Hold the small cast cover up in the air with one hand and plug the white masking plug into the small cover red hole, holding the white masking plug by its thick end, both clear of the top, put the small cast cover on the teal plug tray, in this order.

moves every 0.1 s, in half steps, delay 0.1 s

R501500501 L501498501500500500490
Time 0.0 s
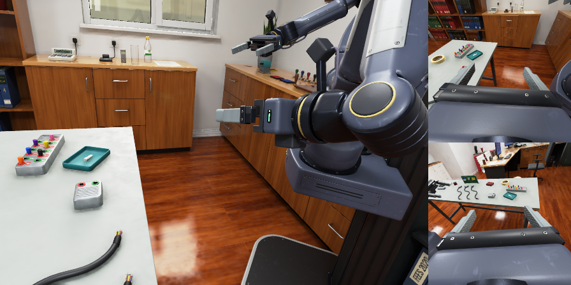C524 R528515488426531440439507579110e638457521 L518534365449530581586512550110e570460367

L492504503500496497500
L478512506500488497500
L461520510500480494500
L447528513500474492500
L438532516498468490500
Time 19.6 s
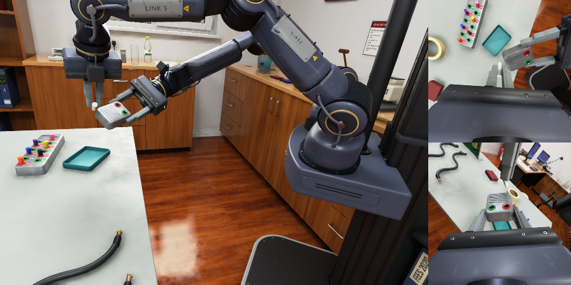C524 R439558422438536430425447539059e542503491 L432545406482595525585503552010e517484414

L541470536467488485500
L532496547471488487500
L523510549476490491500
L518514542481494493500
L515510534489496495500
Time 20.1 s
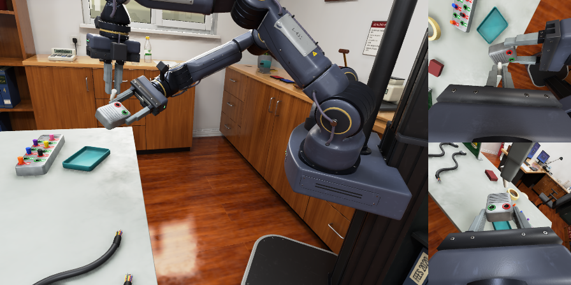C524 R439558422438536430425447540059e541503491 L440542415491600497580509559010e523482429

L512508525491496495500
L509504520493498496500
L506502511
hold
hold
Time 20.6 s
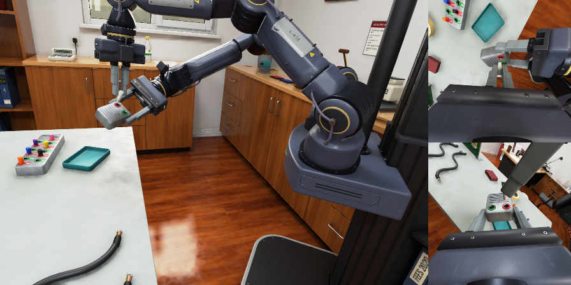C524 R439558422438536430425447540059e541503491 L442544420494599491579510560010e523485435

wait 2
L502500504499498501500
L500504508
L500506508
L499506507497500500500
L499506507
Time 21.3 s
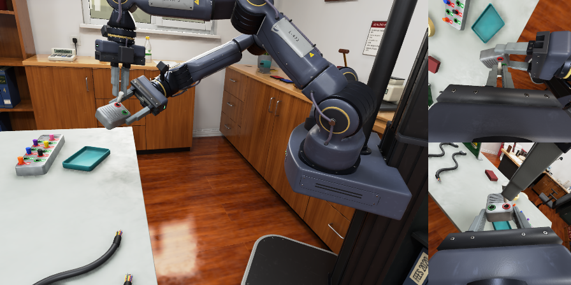C524 R439558422438536430425447540059e542503491 L441545421494599491579510561010e523486436

L500508506
L499506504
L499506504
L499506504
L499506504
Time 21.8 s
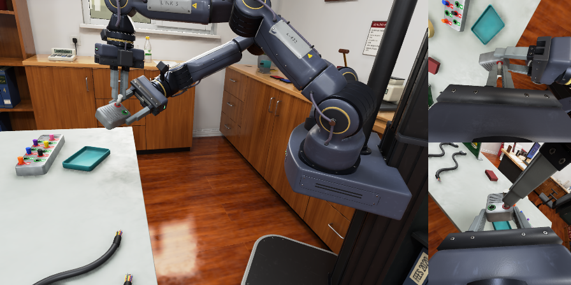C524 R439558422438536430425447540059e542503491 L440547422494599489579511561010e522487436

L499506504
L502504504
hold
hold
hold
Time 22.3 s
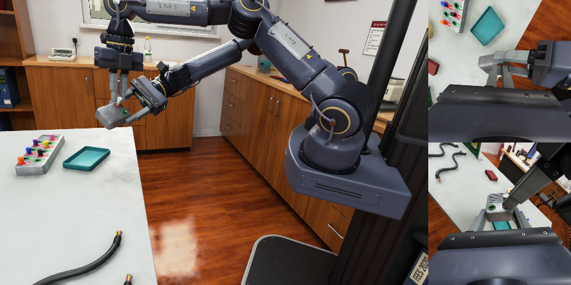C524 R439558422438536430425447540059e542503491 L440549423494599489579511561010e522488437

L503498500500500500512
hold
hold
hold
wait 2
L506492500
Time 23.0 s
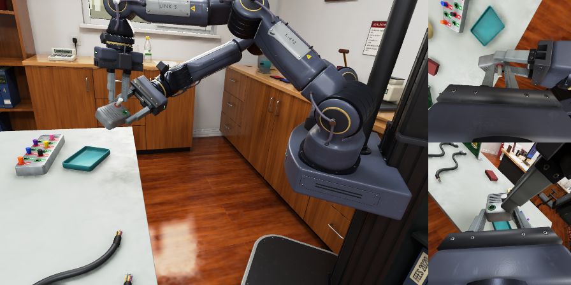C524 R439558422438536430425447540059e542503491 L440549423494599489579511561022e521489436

L510482495
L515474490
L518476487e508490500
L517484485e507494501
L517498485
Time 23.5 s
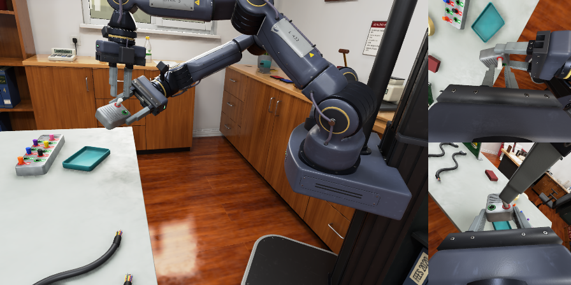C524 R439558422438536430425447540059e542503491 L442545420494599489579511561022e524486436

L512504487
hold
hold
L504498501500500500485
hold
hold
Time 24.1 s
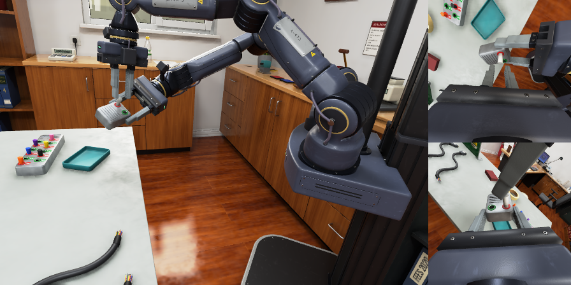C524 R439558422438536430425447540059e542503491 L444545418494599489579511561022e525484436

hold
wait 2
L501498501
hold
L500502503
hold
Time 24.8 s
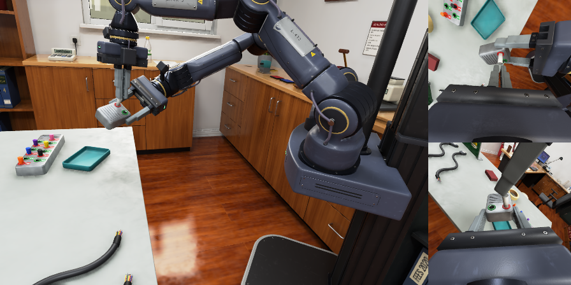C524 R439558422438536430425447540059e542503491 L444545418494599490579511561004e525484436

L502502504
L502502504
L500504503
L500504503
L499506504
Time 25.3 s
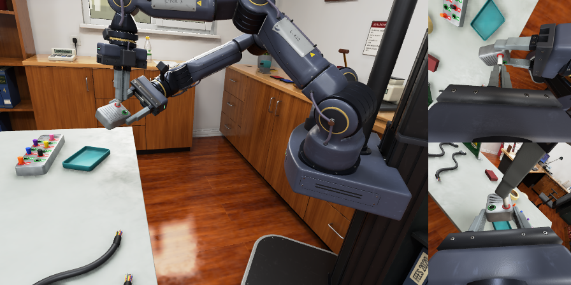C524 R439558422438536430425448540059e542503491 L443546419494599490579511561004e524485436

L500506506
L500506506
L500506506
L497508506
L497510506
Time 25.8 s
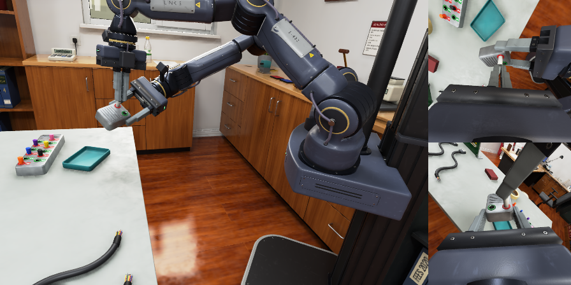C524 R439559422438537431425448540059e541503491 L442547419495599489579511561004e524486437

L497510506
L499510507
L499512507
L497512509
L499510507
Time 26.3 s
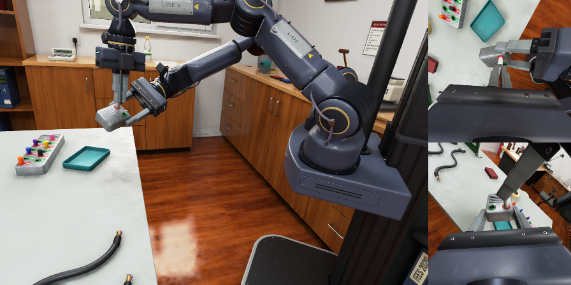C524 R439559422438537431424448540059e541503490 L442549420495599489579511561004e523487437

hold
L500508506
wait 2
R505484494 L503500503
L506494500
L507492501
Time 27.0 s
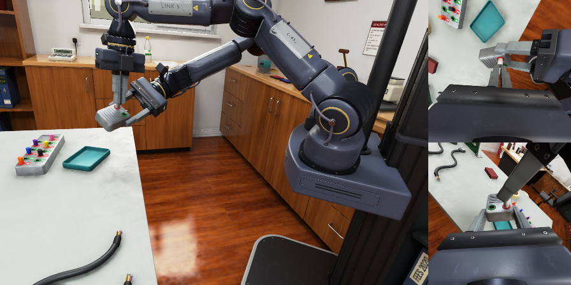C524 R439559422438537431424448540059e541504490 L441549420495599489579511561004e523487437

L507492501501500501516
hold
hold
L503498500
hold
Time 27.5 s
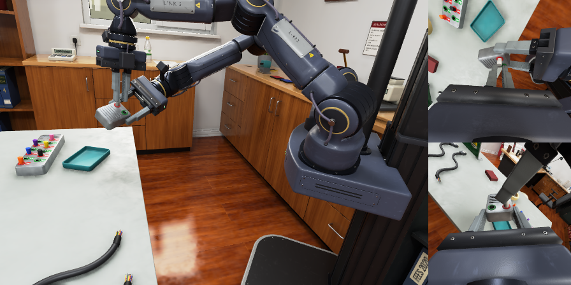C524 R439558422438536430425448540059e542503491 L442548420494599490579511561018e524486437

hold
L503498503
L499496507
L493496513
L492500514
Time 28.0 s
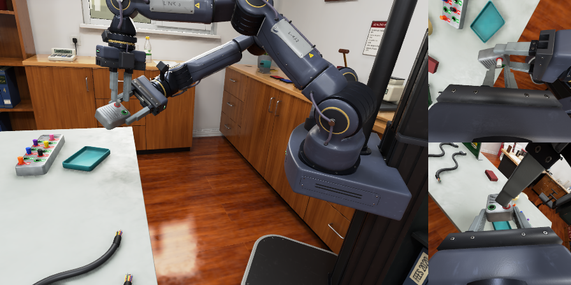C524 R439558422438536430425447540059e542503491 L442548420494599490578511561020e523486437

L495504511
L496506507
L499506504
hold
hold
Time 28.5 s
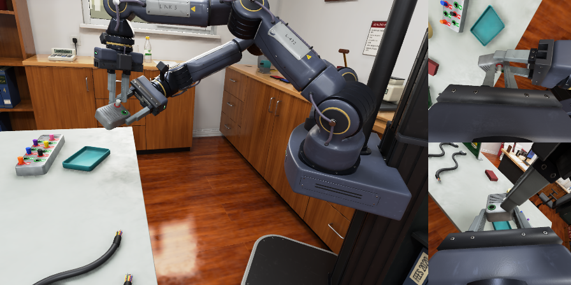C524 R439558422438536430425447540059e542503491 L440549422494599490579511561020e522489437

L503498503500500500480
hold
hold
L503498500
hold
hold
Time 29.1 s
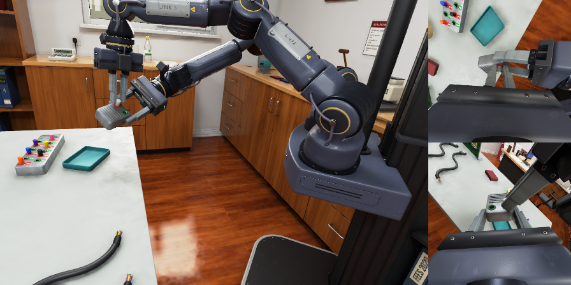C524 R439558422438536430425447539059e542503491 L439549422494599490579511561011e521489437

hold
L506494500
hold
L506494500
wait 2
L506496500500500500512
hold
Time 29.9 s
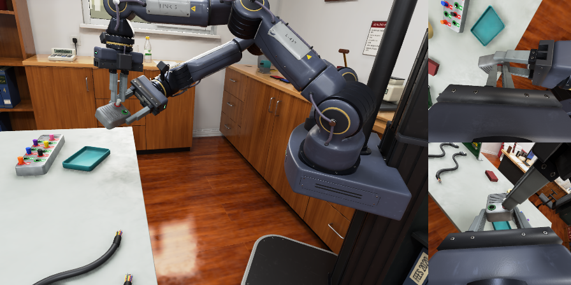C524 R440557421438536430425447539059e542503491 L440549422494599490579511561010e522489436

hold
R503500503500500500500
hold
hold
L506486500
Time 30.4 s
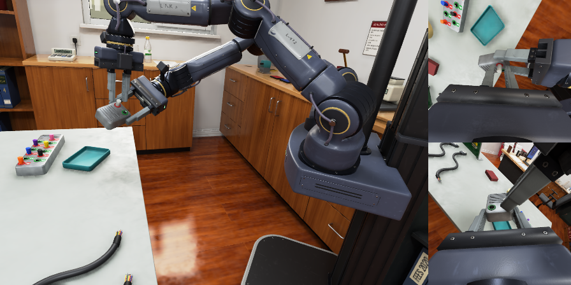C524 R440558422438536430425447539059e542503491 L440549422494599490579511561022e522488436

L511466497
L514458494506498505500
L511466494517496511500
L508476494524492515500
R501498501 L507484493529490519500
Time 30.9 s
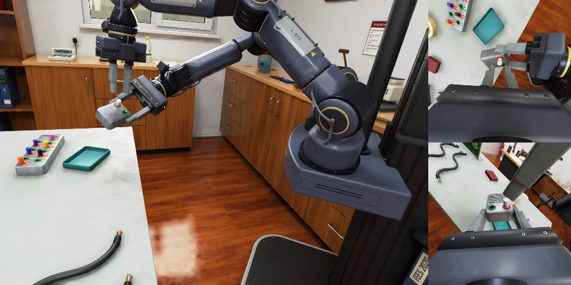C524 R440558422438536430425447539059e542503491 L442542421491599496577510563022e525483434

L505488494530492520500e528462479
L504494496529492519500e523468475
L501500496529490519500
L501506496529490519500
R503496503497502497500 L501510496532492519500
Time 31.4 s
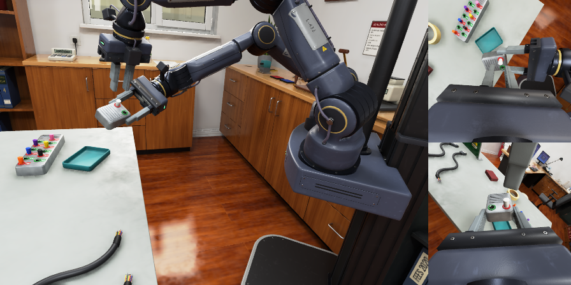C524 R439558422438536430425447539059e541503491 L442540419473594521570505571022e533472427

R502496504494504492500 L498512496532492519500
R499498507490506485500 L498512496530492520500
R497498509485508478500 L498512496530492520500
R499498510484510474500 L500512494529490519540
R497496511482512472500 L500512494527490518540
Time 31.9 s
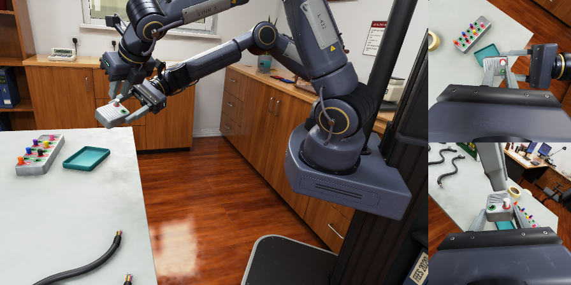C524 R439558423439538430421459546059e542503489 L441544418455578543564495576022e537466414

R497498511484510474500 L501508496524492515540e492502468
R499498510485508478500 L501506496519494512540
R499498507490508482500 L500504497513496510540
R500496506490506485500 L501504499512498508540
R503498503493504490500 L503502500507498504540
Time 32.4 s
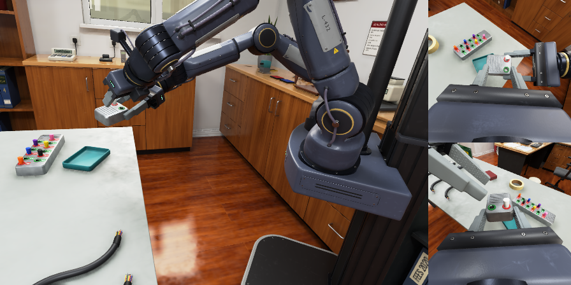C524 R437558425442542430419485557059e542504486 L440547416442561554560487579055e536466405

R502498504 L503498500503498503500
hold
L503498500
hold
hold
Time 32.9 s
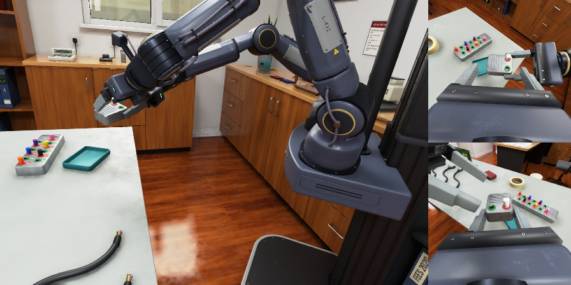C524 R437558426443542430420490559059e542504486 L440547416440558555559486579095e535466404

hold
L493508513501502499500
L482518525
L477524528
L478522526
L484516520
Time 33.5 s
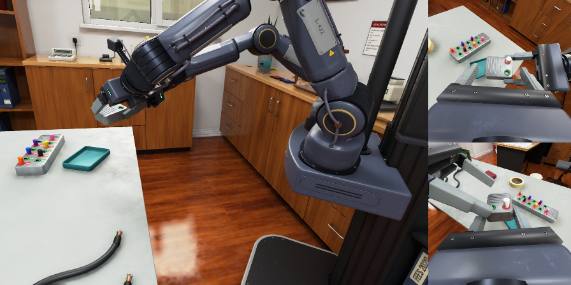C524 R437558426443543430420490559059e542504486 L437551420441558556560485579095e531469406

L488512516
L490508513
L493506510
L497502506
hold
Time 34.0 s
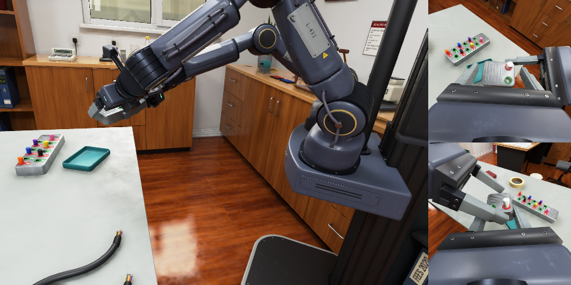C524 R437558426443542430420490559059e542504486 L433555424441558556560485578095e527473408

hold
L503498500500500500460
L503498500500500500460
L503498500500500500460
L503498503500500500460
L503498503500500500460
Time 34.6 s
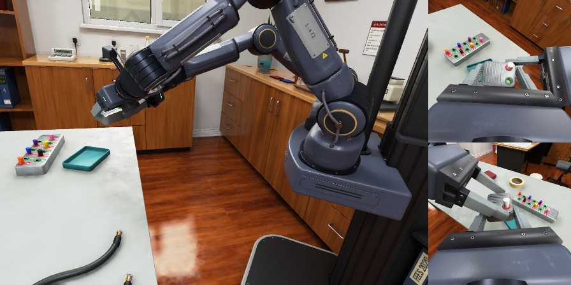C524 R437558426443542430420490559059e542504486 L432555424441558556560485579073e527473409

L503498503500500500490
L504496501500500500490
L503496500500500500490
hold
hold
L503498503
hold
hold
R503498500500500500516
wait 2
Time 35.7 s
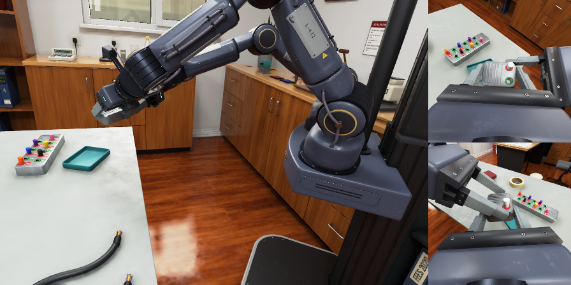C524 R437558426443543430420490559059e542504486 L432555424441558556560484579073e527473409

hold
hold
hold
R504496504
R515490517
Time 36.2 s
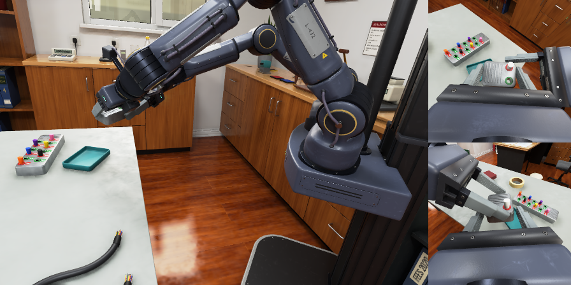C524 R437558425443543430420490559075e542504486 L432555424441558556560484578073e527473409

R526480530
R537470546
R547466555 L501498501
R553462564 L492506500497494500500
R556460564 L480516501494484500500
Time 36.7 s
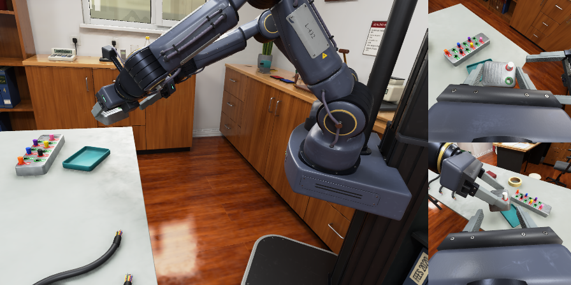C524 R446551436443542430420490559075e546493495 L432556424441558556560485579073e527473409

R548464557e536452537 L469526504493476499500
R541470550e532462527 L460534504490470499500
R532478536 L453540503489466500500
R525482529 L453542503487464499500e477538556
R515490517 L453542503487464499500e478544561
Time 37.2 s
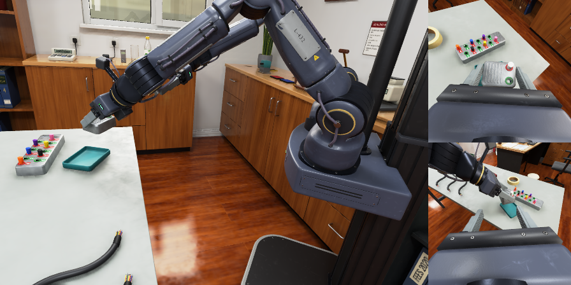C524 R456544449443542430420490559075e556481505 L421565425430563534537491592073e523478417

L453540503487466499500e478550559
L463540501490472499500
L475540501494478500500
L489536500496488502500
L497536500
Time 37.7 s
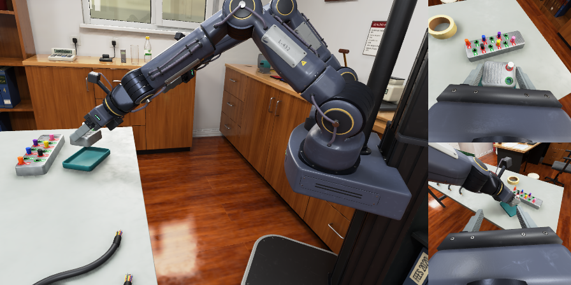C524 R457543450443543430420490559075e558479507 L411577425426566510513499599073e517490430

L503528500500498500500
L503520500
L503510500
hold
hold
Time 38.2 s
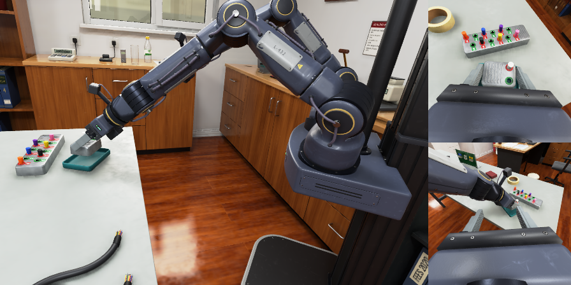C524 R457543450443543430420490559075e558479507 L411583425426566509511500599073e515495431

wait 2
L506508500
L507520498499500501500
L506524500
L504522501
L503516500
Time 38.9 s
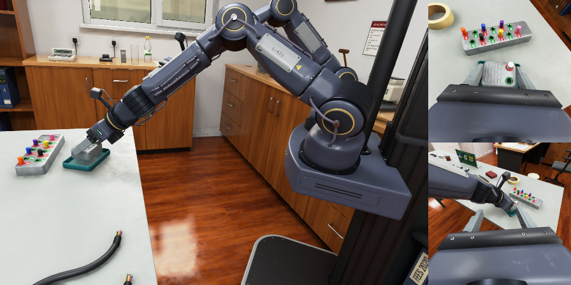C524 R457543450443543430420490559075e558479507 L411587425425566509511500599073e514498433

L503514500
L503508500
L503506500
hold
hold
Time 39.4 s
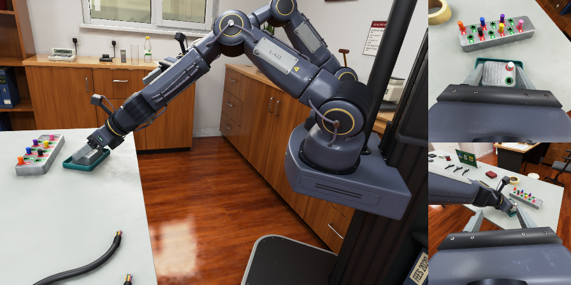C524 R457543450443543430420490559075e558479507 L411591425425566508511500599073e513501435

L503498500500500500511
hold
hold
hold
L504496501
L508482500
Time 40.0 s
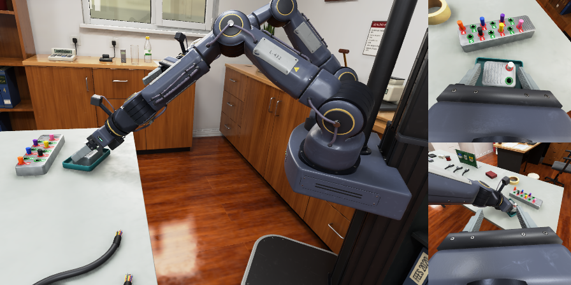C524 R457543450443543430420490559075e558479507 L411591425425566509511500599084e513501435

L514462500
L520444499
L527432498
L535426498e538436483
L540426496e542438485
